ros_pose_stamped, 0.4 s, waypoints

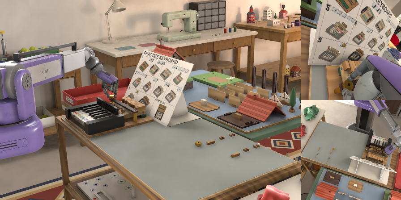R 596 477 93, 0 1 -100, 79 -61 -1, 2, tips 16 30 122, 17 63 123, 7 32 70, -8 29 64, -17 31 56. Base. Camera -85 -1384 714, 41 86 -31, 90 -44 -4
pose: {position: {x: 0.5964, y: 0.4771, z: 0.0932}, orientation: {x: -0.897, y: -0.442, z: -0.001, w: 0.006}}
gripper: {position: 0.0025}
thumb: {thumb_x: 0.0156, thumb_y: 0.0302, thumb_z: 0.1219}
index: {index_x: 0.0170, index_y: 0.0634, index_z: 0.1226}
middle: {middle_x: 0.0070, middle_y: 0.0320, middle_z: 0.0703}
ring: {ring_x: -0.0080, ring_y: 0.0287, ring_z: 0.0642}
little: {little_x: -0.0168, little_y: 0.0314, little_z: 0.0560}
base: {forward: 0.0000, left: 0.0000, turn_left: 0.000}

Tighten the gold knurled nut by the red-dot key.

pose: {position: {x: 0.5970, y: 0.4776, z: 0.0941}, orientation: {x: -0.997, y: -0.076, z: 0.001, w: -0.001}}
gripper: {position: 0.0000}
thumb: {thumb_x: 0.0205, thumb_y: 0.0531, thumb_z: 0.1127}
index: {index_x: 0.0189, index_y: 0.0429, index_z: 0.1160}
middle: {middle_x: 0.0069, middle_y: 0.0317, middle_z: 0.0706}
ring: {ring_x: -0.0082, ring_y: 0.0287, ring_z: 0.0630}
little: {little_x: -0.0164, little_y: 0.0314, little_z: 0.0569}
